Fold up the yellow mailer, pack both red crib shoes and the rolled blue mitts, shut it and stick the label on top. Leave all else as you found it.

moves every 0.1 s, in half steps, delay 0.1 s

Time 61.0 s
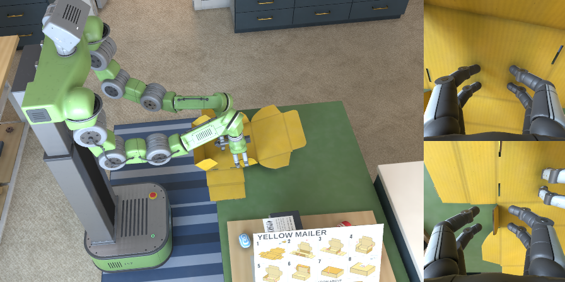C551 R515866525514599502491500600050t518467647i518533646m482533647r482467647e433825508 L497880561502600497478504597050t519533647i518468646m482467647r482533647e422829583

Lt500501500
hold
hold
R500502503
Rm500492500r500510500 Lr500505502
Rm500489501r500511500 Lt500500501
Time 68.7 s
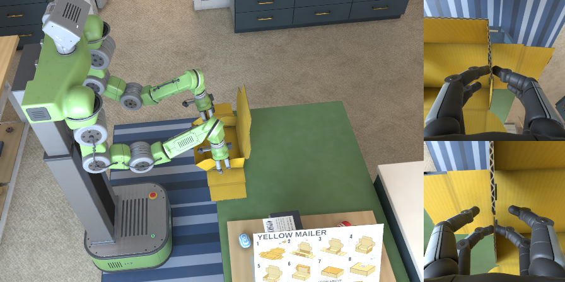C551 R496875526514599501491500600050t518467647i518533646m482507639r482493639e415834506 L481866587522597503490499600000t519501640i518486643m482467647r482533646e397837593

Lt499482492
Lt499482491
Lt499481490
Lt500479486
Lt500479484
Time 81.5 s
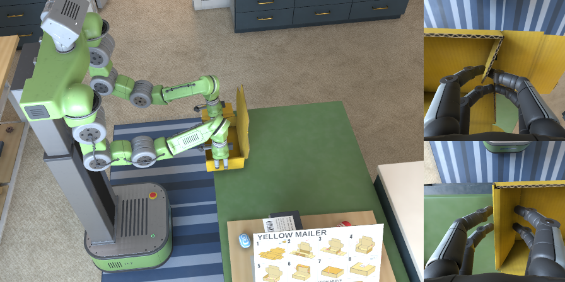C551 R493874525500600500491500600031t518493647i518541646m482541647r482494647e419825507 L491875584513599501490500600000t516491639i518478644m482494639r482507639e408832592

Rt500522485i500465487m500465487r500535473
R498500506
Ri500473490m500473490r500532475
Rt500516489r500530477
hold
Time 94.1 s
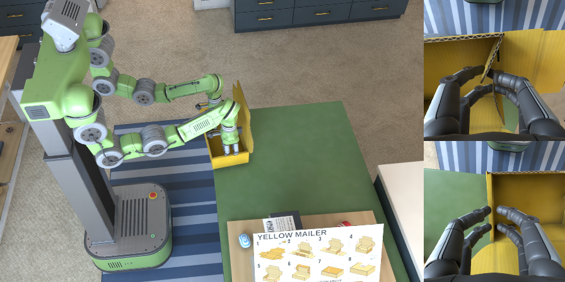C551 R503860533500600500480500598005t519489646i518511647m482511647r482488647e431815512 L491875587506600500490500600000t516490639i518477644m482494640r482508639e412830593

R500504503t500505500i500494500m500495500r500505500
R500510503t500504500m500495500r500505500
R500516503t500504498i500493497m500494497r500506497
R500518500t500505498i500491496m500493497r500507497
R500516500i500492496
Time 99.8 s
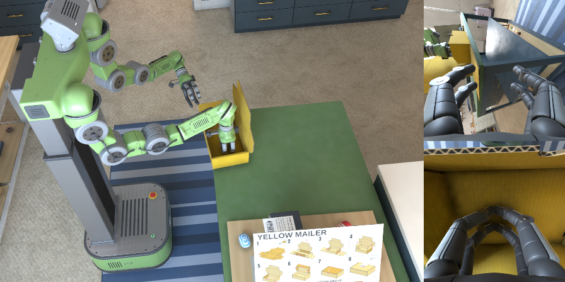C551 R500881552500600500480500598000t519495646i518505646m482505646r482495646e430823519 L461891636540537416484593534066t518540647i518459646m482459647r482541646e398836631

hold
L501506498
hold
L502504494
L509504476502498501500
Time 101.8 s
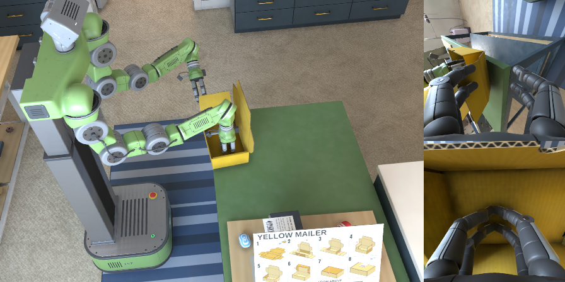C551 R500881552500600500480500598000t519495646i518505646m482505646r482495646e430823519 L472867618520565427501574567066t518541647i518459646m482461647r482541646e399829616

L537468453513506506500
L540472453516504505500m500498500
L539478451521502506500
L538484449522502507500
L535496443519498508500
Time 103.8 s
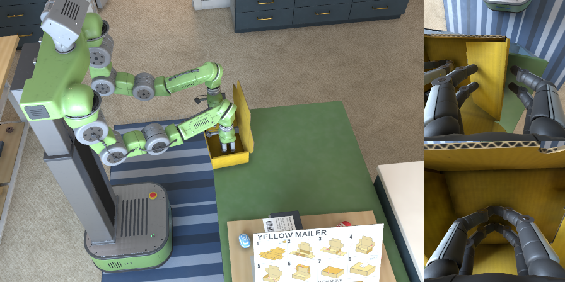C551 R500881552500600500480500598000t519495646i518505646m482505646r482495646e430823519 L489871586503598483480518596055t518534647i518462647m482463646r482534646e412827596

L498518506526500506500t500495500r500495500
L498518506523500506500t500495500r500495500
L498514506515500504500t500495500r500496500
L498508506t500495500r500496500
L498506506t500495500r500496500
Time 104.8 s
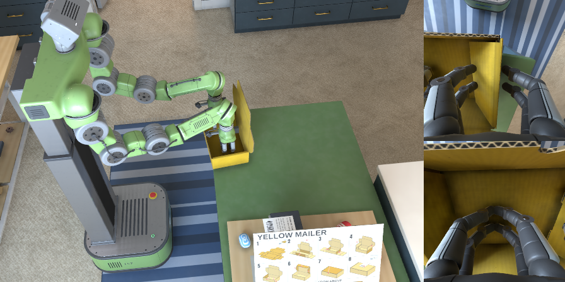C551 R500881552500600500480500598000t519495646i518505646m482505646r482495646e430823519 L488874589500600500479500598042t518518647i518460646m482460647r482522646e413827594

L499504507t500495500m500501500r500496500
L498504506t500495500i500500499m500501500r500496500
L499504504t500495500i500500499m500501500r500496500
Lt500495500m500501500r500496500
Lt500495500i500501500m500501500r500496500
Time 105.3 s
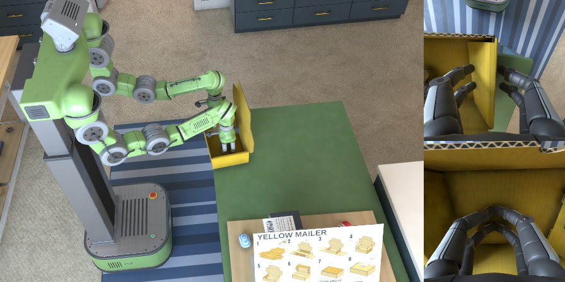C551 R500881552500600500480500598000t519495646i518505646m482505646r482495646e430823519 L488874590500600500480500598038t518510647i518457646m482457646r482516646e413827594

Lt500495500i500501500m500501500r500496500
Lt500500499m500501500r500496500
Lt500501499i500501500m500501500r500496500
Li500501500m500501500r500496500
Lr500496500
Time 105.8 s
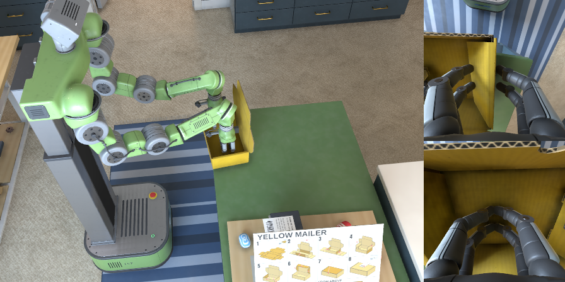C551 R500881552500600500480500598000t519495646i518505646m482505646r482495646e430823519 L488874591500600500480499598037t518509646i518456646m482456646r482510646e413827594

Lt500501500r500496500
Lr500496500
Lt500497499i500507500m500507500r500494498
Lt500495498i500510500m500510500r500492496
Lt500495498r500493496
Lt500496498i500509499m500509499r500492496
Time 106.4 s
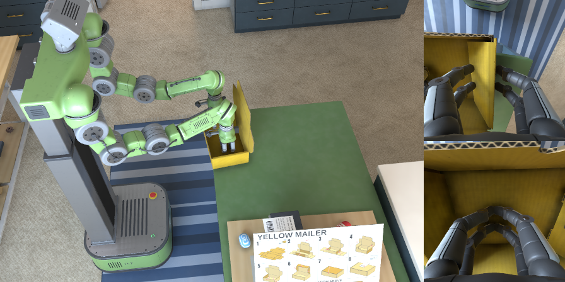C551 R500881552500600500480500598000t519495646i518505646m482505646r482495646e430823519 L488874591499600501479499598032t518507645i518459647m482459646r482506646e413827594

Lt500495498i500508499m500508499r500491496
Lt500495498i500508499m500508499r500490495
Lt500494497i500508499m500508499r500489494
Lt500494497i500508499m500508499r500488494
Lt500493497i500508499m500508499r500488494
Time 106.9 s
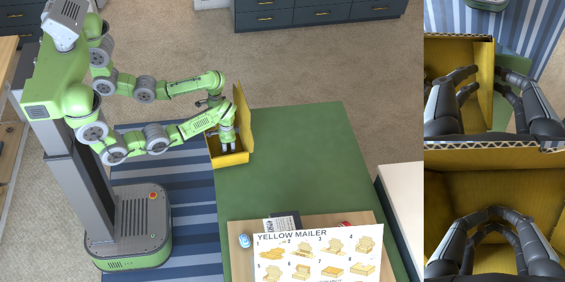C551 R500881552500600500480500598000t519495646i518505646m482505646r482495646e430823519 L488875591499600501479499598023t518505644i518465646m482465646r482504645e413827594

Lt500493497i500508499m500508499r500487494
Li500508499m500509499r500486493
Lt500492496i500509498m500509498r500486492
Li500510498m500510498r500485492
Lt500491495i500511498m500511498r500484491
Lt500490495i500512498m500512498r500482490
Lt500489494i500513497m500514497r500481489
Li500514496m500515496r500480488
Lt500488493i500516496m500516496
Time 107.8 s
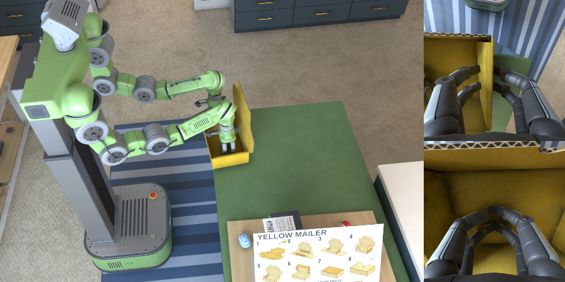C551 R500881552500600500480500598000t519495646i518505646m482505646r482495646e430823519 L488875591499600501479499598018t518503644i518469646m482468646r482503644e413827594

Lt500487493i500517496m500518496r500479487
Lt500487492i500518495m500519495r500478486
Lt500486491i500519494m500520494r500477485
Lt500485491i500520494m500521494r500476484
Li500521494m500522494r500475484
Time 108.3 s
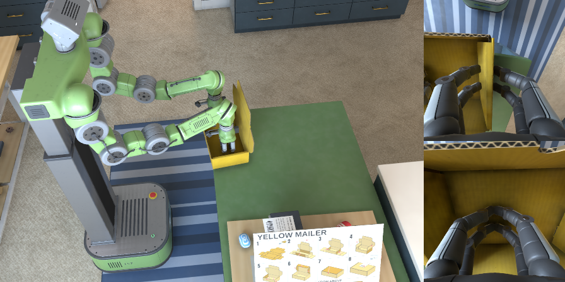C551 R500881552500600500480500598000t519495646i518505646m482505646r482495646e430823519 L488875591499600501479499598017t518503644i518470645m482470645r482503644e413827594

Lt500484490i500522493m500522493r500474483
Li500523493m500523493r500473482
Lt500483489i500522492m500523492
Li500522492m500522492r500474481
Lt500481490i500524490m500524490r500471481
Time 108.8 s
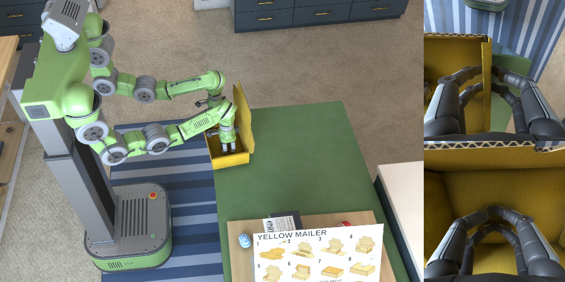C551 R500881551500600500480500598000t519495646i518504646m482505646r482495646e430823519 L488875591499600501479499598004t518498641i518478644m482478644r482498642e412827594

Lt500481490i500525489m500525489r500470480
Lt500480489i500526488m500527488r500470479
Lt500480487i500528487m500529487r500469476
Lt500480486i500530486m500530486r500469475
L501498496
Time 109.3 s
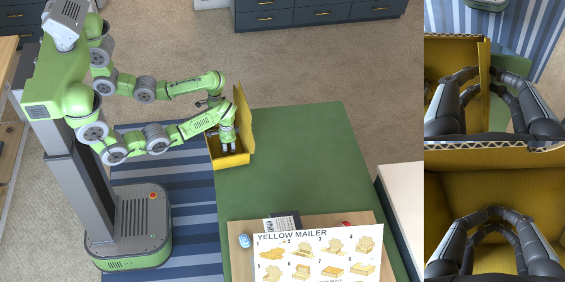C551 R500881552500600500480500598000t519495646i518504646m482505646r482495646e430823519 L488875591499600501479499598003t518496643i518477644m482477644r482496643e412827594

L501502496
L501508496
L501512496
L501516496
L501522496
L501526496t500481487r500470477
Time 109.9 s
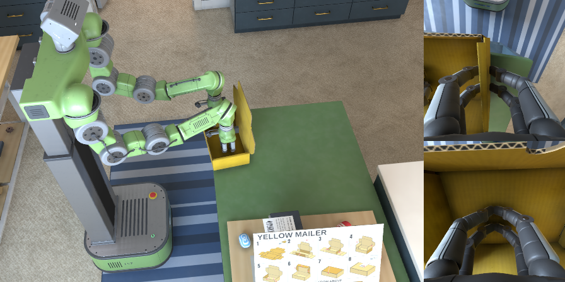C551 R500881552501600500480500598000t519494646i518504646m482505646r482495646e430823519 L488875591500600501479500598003t518496642i518477644m482477644r482496643e412828594

Lt500480486i500532486m500532486r500468474
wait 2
L499522494t500485490i500523491m500523491r500476483
L501518493502502501500t500496497i500507498m500507498r500492496
L502514491502504501500t500501500i500500501m500500501r500501500
L502510488t500501500i500499500m500499500
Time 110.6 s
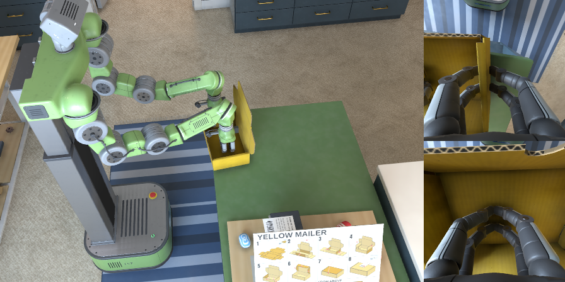C551 R500881552500600500480500598000t519495646i518504646m482505646r482495646e430823519 L488876591500600500481500598004t519496642i518476644m482476644r482497643e412828594

L502506488502502501500t500501500i500499500m500498500r500501500
L502500488502504501500t500501499i500498500m500497500r500500499
Lt500508501i500493501m500493501r500507500
Lt500518502r500516501
Lt500521502i500495502m500496502r500520501
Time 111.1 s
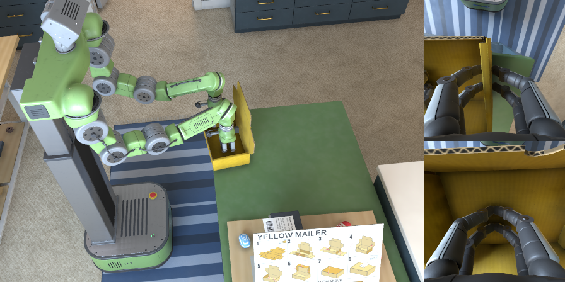C551 R500881552500600500480500598000t519495646i518504646m482505646r482495646e430823519 L488875590499600501483499599016t519504644i518472645m482472645r482505645e413828594

Lt500514502i500499501m500499501
L501498498t500504501i500501501m500501501r500506501
L501480498i500503501m500503501r500500501
L501462498i500504501m500504501
L504456498i500504500m500505500
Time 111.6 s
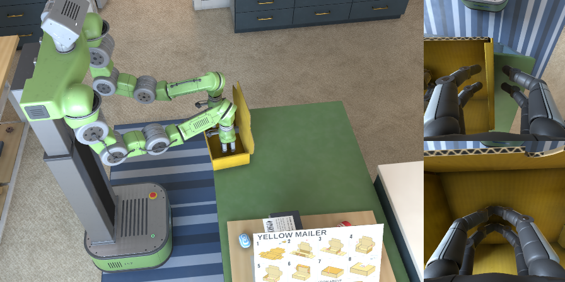C551 R500881552500600500480500598000t519495646i518504646m482505646r482495646e430823519 L488873589500600501483499599034t519520646i518470646m482470646r482521646e413826593

L508456493i500505500m500505500
L513456490i500505499m500505499
L516460490i500505500m500505500
L511476493i500505500m500505500
Li500504500
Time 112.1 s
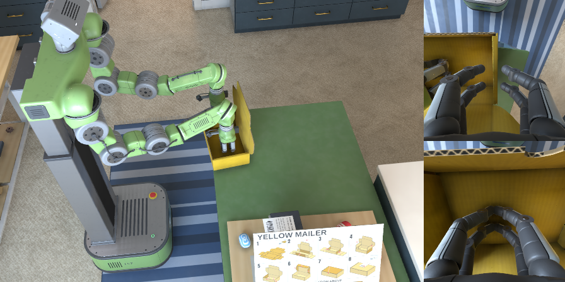C551 R500881552500600500480500598000t519495646i518504646m482505646r482495646e430823519 L491861587500600501483499599027t519520646i518476646m482477646r482520646e417819593

hold
hold
L500504497t500498500i500502500m500503500r500498500
L500506497500498500500t500496500i500505500m500505500r500495500
L500506497t500496500m500505500
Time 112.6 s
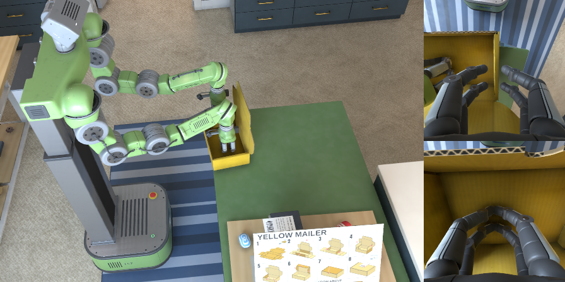C551 R500881552500600500480500598000t519495646i518504646m482505646r482495646e430823519 L491860587500600501483499599022t519519646i518481646m482482647r482519646e417818592

L500506497498498499500t500496500i500505500m500505500r500495500
L501504496t500496500i500505500m500505500r500495500
L501504498500498500500t500496500i500505500m500505500r500495500
L501504498500498500500t500496500i500505500m500505500r500495500
L500506497t500496500i500505500m500505500r500495500
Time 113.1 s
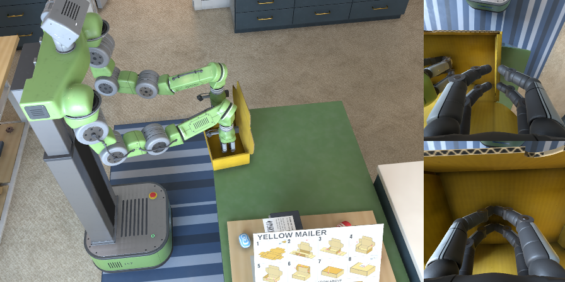C551 R500881552500600500480500598000t519495646i518504646m482505646r482495646e430823519 L491860586500600500481500598008t519512646i518488647m482489647r482511647e417818592

L501506496500498500500t500496500i500505500m500505500r500495500
L501506496t500496500i500505500m500505500r500495500
L500510497t500496500i500504500r500496500
L500514500498500499500t500498500i500501499m500502499r500499499
L500516500t500496498i500507497m500509496r500492496
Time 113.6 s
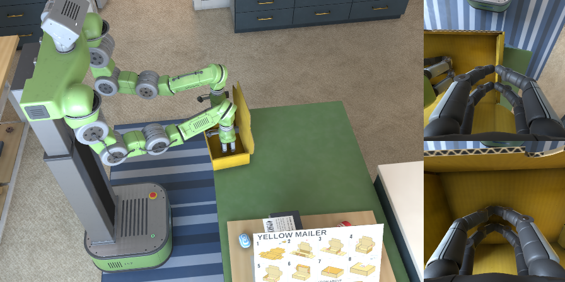C551 R500881552500600500480500598000t519495646i518504646m482505646r482495646e430823519 L492862586500600500480500598000t519507647i518493647m482493648r482507647e417819592

L500518500t500495498i500508496m500510496r500491496
L498522499t500492496i500515493m500516492r500485493
L500528497t500487493i500522488m500523487r500477488
L500532497t500486493i500524487m500525486r500476487
L500534497
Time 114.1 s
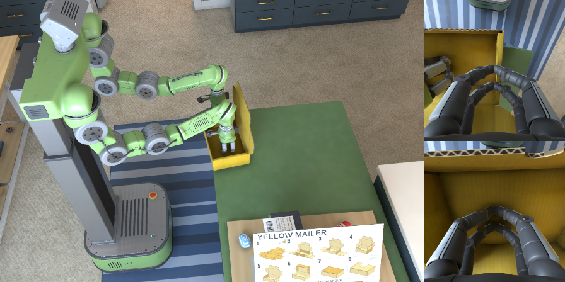C551 R500881552500600500480500598000t519495646i518504646m482505646r482495646e430823519 L492864585501600500480501598000t519504644i518494646m482494647r482504645e417820592

L499534502m500525486
L496534505
L495530506
L494528508r500482490
L494526508499500504500
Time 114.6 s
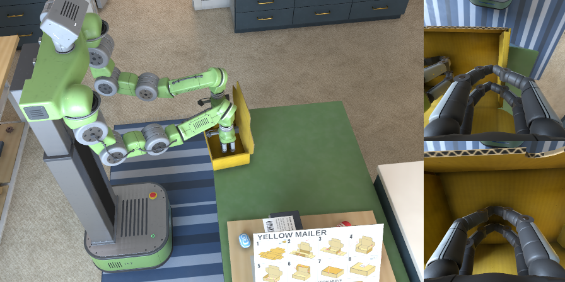C551 R500881552500600501480499598000t519495646i518505646m482505646r482495646e430823519 L492866584502600500480500598000t519503644i518493647m482491648r482500644e417822592

hold
hold
R497490498m500478488 L493492512t499486492i500529483m500533480r500479487
R497462498t500508496i500486493m500487493r500513493 L494460521498500503500t499477485i500540471m500544468r500468476
R499440502t500493499i500505498m500505499r500495499 L498450547489500494500t500474483i500541469m500545466r500466474
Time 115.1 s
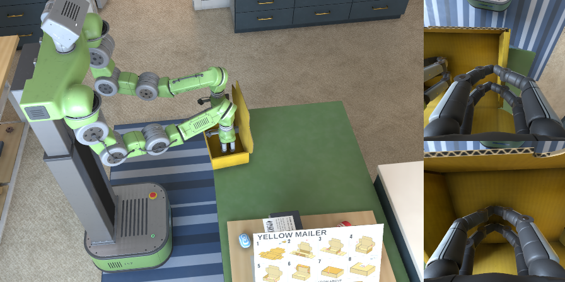C551 R500878551500600500480500598000t519494646i518505647m482505646r482495646e430821519 L492862587500600499480501598000t518504645i518494646m482492648r482500644e417819593

R495434496t500483501i500518500m500517501r500483501 L495464580486500489500m500545465r500465473
R497438485t500483501i500519501m500518501r500482501 L493482599483500486500i500540469
R500444472 L495494606480500487500
R504454457 L493504609480500487500
R508466445 L491504608481500485500
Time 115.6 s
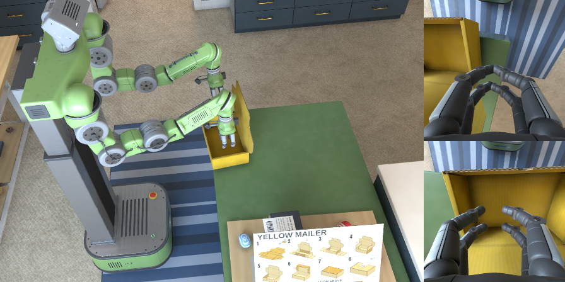C551 R500861546501600500480500598031t519476647i518523647m482523647r482477646e430815517 L491857613512598482481520596000t519504645i518495646m482492648r482500643e412820606

R507480439 L479504603483500486500t500477485i500537472m500542469r500469477
R508492438 L468502602483500486500t500483489i500529480m500534477r500477484
R509506443 L457500599482500488500t500490494i500520488m500525486r500485491
R507518452 L451500597482500488500t500497497i500510494m500515492r500495497
R504532472 L447502596484500488500t500502500i500502499m500506497r500502501
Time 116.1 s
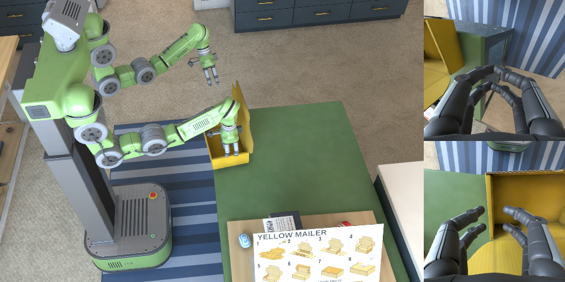C551 R503860531500600500480500598032t519476647i518524647m482524647r482476647e430815510 L483856640524590465485539591000t519505645i518495646m482492648r482501644e407820619

R500542490 L444504593484500488500t500502500i500501499r500502500
R500546497 L442504592483500486500m500505497r500501500
R498544499 L446504585483498489500
R498528499 L467502551t500495497i500509496m500511494r500492496
L489500514498500499500t500484491i500524485m500526483r500477485
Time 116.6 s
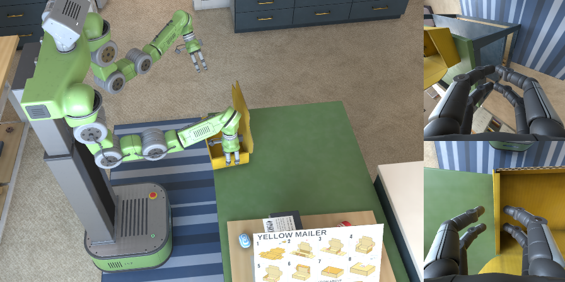C551 R503869530500600500480500598032t519476647i518524647m482524647r482476647e429819510 L470857662533582452489553584000t519508645i518494646m482493647r482506645e402818630

Lt500503501i500498501m500498500r500504501
R498502496 Li500496502m500497501r500505502
Lt500505502m500497501r500506502
L498502499t500502501i500499501r500504501
Lt500500501m500500501r500502501
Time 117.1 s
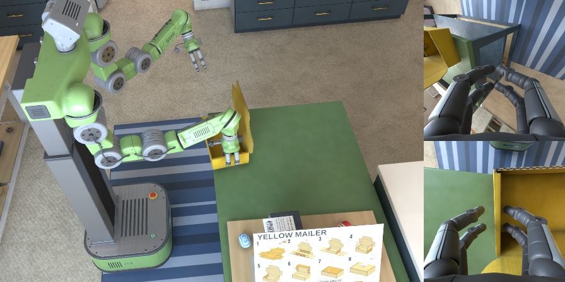C551 R503870529500600500480500598032t519476647i518524647m482524647r482476647e429820510 L470857662533582453489553584002t519511646i518492647m482492647r482509646e402817632

R497500498 Li500502500m500501500
Lt500492495i500515492m500514492r500488493
Lt499480488i500530480m500530480r500472482
Lt499473482i500538469m500537470r500463472
Lt500480488i500529479m500528480r500472482
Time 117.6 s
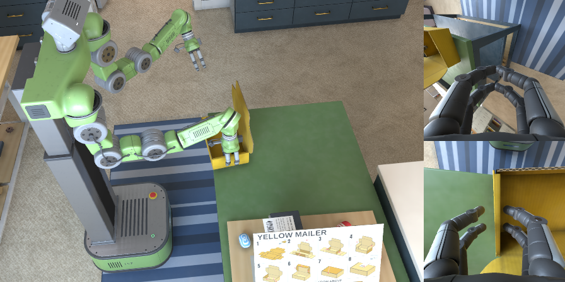C551 R503869529500600500480500598032t519476647i518524647m482524647r482476647e429820510 L470857662533582453489553584000t518507644i518498644m482497644r482506643e402817632

Rt500503500i500497500m500497500r500502500 Lt500487493i500520488m500519489r500482490
Rt500506500i500494500m500495500r500505500 Lt500495497i500511494m500510495r500491496
Rm500495500 Lt500502500i500501500m500499500r500501501
Rt500506500i500494500m500495500r500505500 Lt500504500i500498501m500497501r500504501
Rt500506500i500494500m500495500r500505500 Li500497501
Rt500506500i500494500m500495500r500505500 Lt500501500i500498500
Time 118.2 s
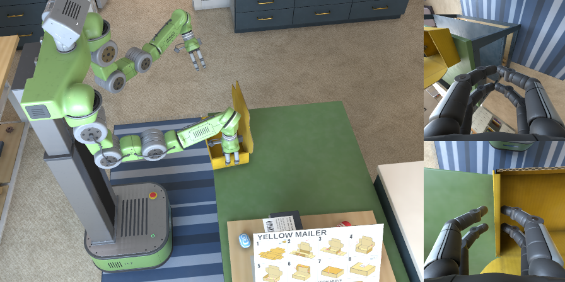C551 R503869529500600500480500598019t519483647i518517647m482518647r482481647e429820510 L470857662533582453489553584000t518511644i518496645m482494644r482509644e402817632

Rt500506500i500494500m500495500r500505500 Lt500490496i500513493m500513493r500487494
Rt500506500i500494500m500494500r500505500 Lt500479490i500528481m500528482r500471483
Rt500506500i500494500m500494500r500505500 Lt500474484i500534472m500534473r500465475
Rt500500499i500499499m500499499r500505500 Lt500480488i500527480m500527481r500473482
Rm500500499r500505500 Lt500488493i500519488m500519489r500482490
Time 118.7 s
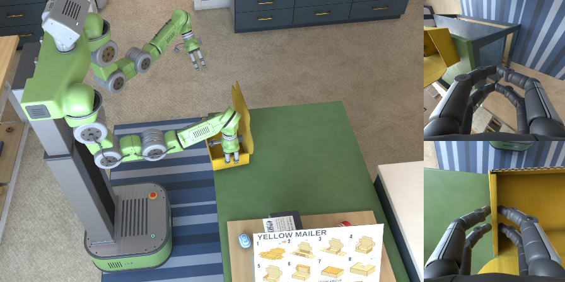C551 R503869530500600500480500598007t519489648i518512648m482512648r482488647e429820510 L470857662533582453489553584000t518508643i518498643m482497643r482506642e402817632

Rt500506498i500493497m500494498r500503499 Lt500495497i500509495m500509495r500491496
Rt500512496i500484494m500485495r500511495 Lt500502500i500499500m500499500r500501500
Rt500517493i500476489m500477490r500519490 Lt500504501i500496502m500496502r500505502
Rt500519491i500473487m500475487r500522488 Lt500504501i500496502
Ri500474487m500476488 Lt500499500i500502499m500503499r500498499
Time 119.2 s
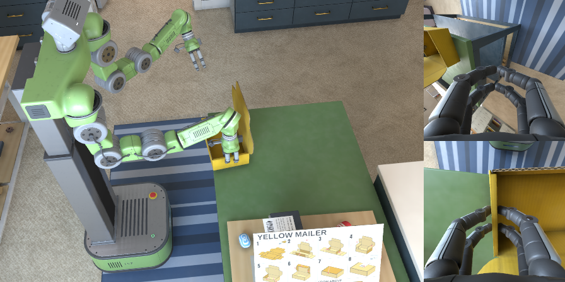C551 R503870529500600500480500598004t519491647i518511647m482511647r482491646e429820510 L470857662533582453489553584000t518512644i518496644m482494644r482510644e402817632

Lt500485493i500520488m500520488r500480489
Lt500474485i500534474m500533475r500466476
Lt500477486i500530477m500530477r500469479
Lt500485492i500522486m500522486r500478487
Lt500492496i500513493m500512493r500487494
Lt500499499i500503499m500503499r500497499
R500502497 Lt500505502i500495503m500495503r500505503
Lt500505501i500495502m500495502r500506502
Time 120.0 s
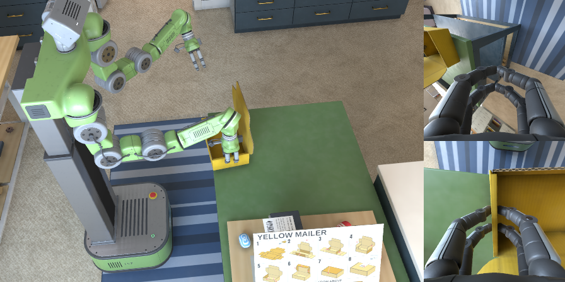C551 R503870529500600500480500598004t519491647i518510647m482511647r482491646e429820510 L470857662533582453489553584000t518509643i518498643m482496642r482507642e402817632

Lt500503501r500504502
Lt500491496i500512493m500512493r500488494
Lt500478489i500528481m500529482r500471483
R500500497 Lt500473484i500535473m500535474r500464475
R511500496500502500500 Lt500481490i500526482m500526483r500473483
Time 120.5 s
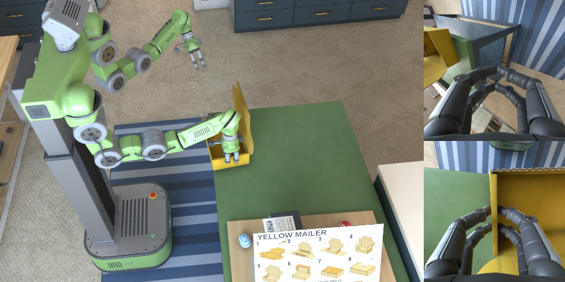C551 R503870529500600500480500598004t519491647i518511647m482511647r482491646e429820510 L470857662533582453489553584000t518509643i518499642m482497642r482507642e402817632

R527500496500504500500 Lt500488494i500517490m500517490r500482490
R539498495501506498500 Lt500495497i500508496m500508496r500491496
R548498494501506498500 Lt500502501i500499501m500498501r500501501
R552500495500506500500 Lt500505502i500495503m500495503r500505503
R555500495498508499500r500521490 Lm500495502r500504502
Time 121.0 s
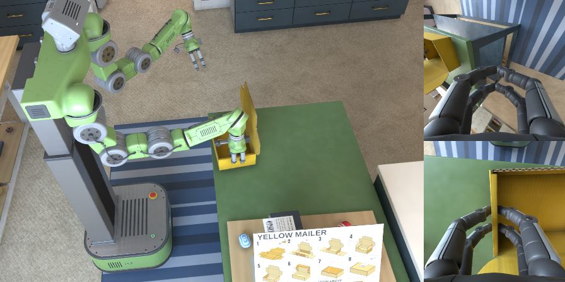C551 R511869529499600500483500599004t519491647i518511647m482511647r482491646e437816510 L470857662533582453489553584000t518510643i518498643m482496642r482508643e402817632

R552502495500508497500 Lt500499499i500502499m500502499r500498499
R549502496501508498500 Lt500485492i500520487m500520488r500479488
R542500495501506498500 Lt500474485i500534474m500534476r500466476
R535500495500506497500 Lt500478487i500529478m500530478r500470479
R520502498 Lt500485492i500521486m500521486r500478487
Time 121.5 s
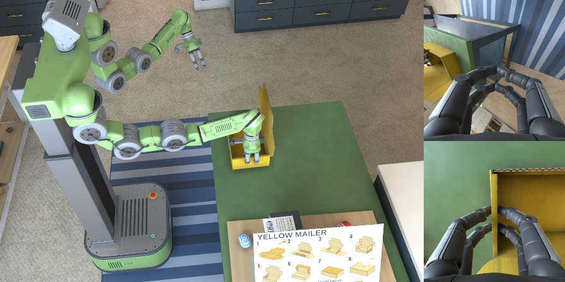C551 R526869528499600500490500600004t519491647i518510647m482511647r482491646e452806512 L470857662533582453489553584000t518508642i518499642m482497642r482507642e402817632

Lt500492496i500512493m500512493r500487493
Lt500499499i500503499m500503499r500497499
Lt500506502i500494503m500494503r500506503
hold
hold
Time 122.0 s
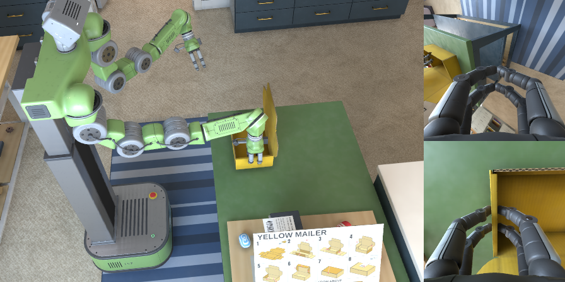C551 R528869528500600500491500600004t519491647i518511647m482511647r482491646e452806512 L470857662533582453489553584000t518511643i518497643m482495643r482509643e402817632

Rt499519490r500520490 Lt500495498i500506497m500506497r500494497
Rt500516492i500478489m500480490r500517492 Lt500482492i500523486m500523486r500476487
Rt500507497i500490496m500491496r500508497 Lt500473484i500535473m500536474r500464475
Rt500499500i500501500m500501500r500499500 Lt500477486i500530477m500531477r500469478
Rt500499500 Lt500485491i500522485m500522486r500477486
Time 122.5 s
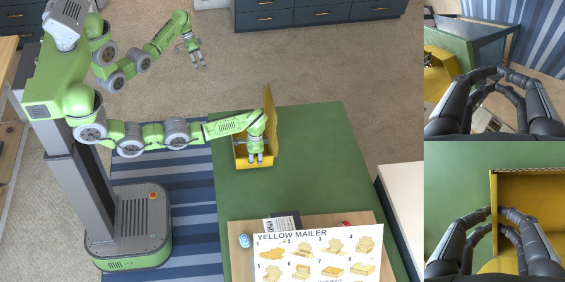C551 R528869528500600500491500600005t519490647i518511647m482511647r482490647e452806512 L470857662533582453489553584000t518508642i518499642m482497641r482507642e402817632

Rt500498500i500501500m500501500r500499500 Lt500492496i500513493m500513493r500486493
Rt500498500i500502500m500502500r500498500 Lt500499500i500504499m500504499r500495499
Rt500496499i500504499m500504499r500496499 Lt500505502i500495503m500494503r500505502
Rt500491499i500509499m500510499r500490499 Lt500505502i500495503r500505502
Rt500490500i500510500m500510500r500490500
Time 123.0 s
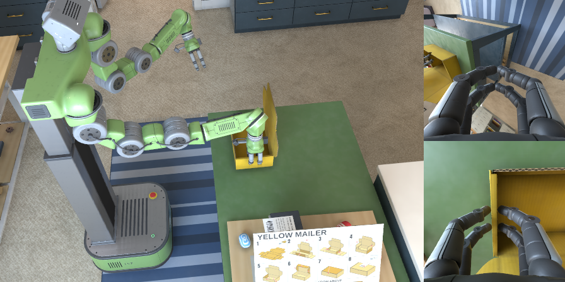C551 R528869528500600500491500600016t519484647i518516647m482516646r482485646e452806512 L470857662533582453489553584001t518513644i518495644m482493644r482510644e402817632

Ri500507500m500507500 Lt500492497i500510495m500511495r500489496
Rt500497500 Lt500479489i500527482m500527483r500473484
Lt500472483i500535472m500536473r500464474
Lt500480489i500527481m500527481r500472482
R500500497 Lt500488494i500518489m500518489r500481490
R500498497 Lt500495497i500509495m500509495r500490495
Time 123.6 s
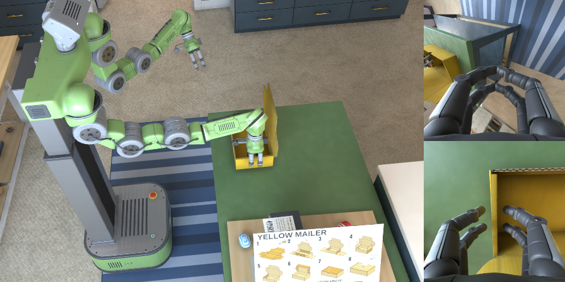C551 R528869528500600500491500600030t519477647i518523647m482523646r482478647e452806512 L470857662533582453489553584000t518508643i518499642m482497642r482507642e402817632

R497478498 Lt500502501i500500501m500499501r500500501
R497454498 Lt500505502i500495503m500495503r500505502
R498438499
R497438498 Lt500500499i500499500m500500499r500500499
R497458498 Lt500486493i500518489m500519489r500481490
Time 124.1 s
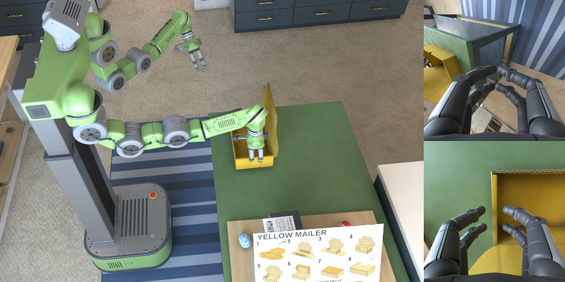C551 R528859528500600500491500600030t519477647i518523647m482523646r482477647e452801512 L470857662533582453489553584003t518513645i518495645m482493645r482511644e402817632

Lt500475486i500533476m500533477r500467478
Lt500477486i500531476m500531477r500469478
R498500499 Lt500485491i500522485m500522485r500477486
R498500499 Lt500492496i500513492m500513493r500486493
Lt500499499i500504498m500504498r500496498
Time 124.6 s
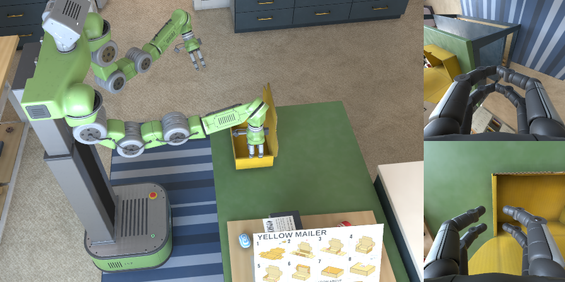C551 R528855528500600500491500600030t519477647i518523647m482523646r482477647e452799512 L470857662533582453489553584000t518508642i518498642m482497642r482507642e402817632

Lt500505502i500494503m500494503r500506503
Lt500505502
hold
Lt500491497i500512494m500512494r500487494
Lt500479489i500529481m500529481r500471482
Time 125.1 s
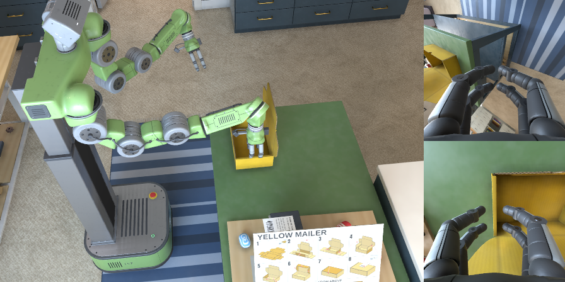C551 R528855528500600500491500600030t519477647i518523647m482523646r482477647e453799512 L470857662533582453489553584001t518512644i518495644m482494644r482510644e402817632

Lt500473484i500535472m500535473r500464474
Lt500480489i500527480m500528481r500472482
Lt500487493i500519488m500519489r500481489
Lt500494497i500510495m500510495r500490495
Lt500501500i500500501m500501500r500500501
Lt500505502i500495503m500495503r500505503
Li500495502m500495502
Lt500502500i500498500m500498500r500501500
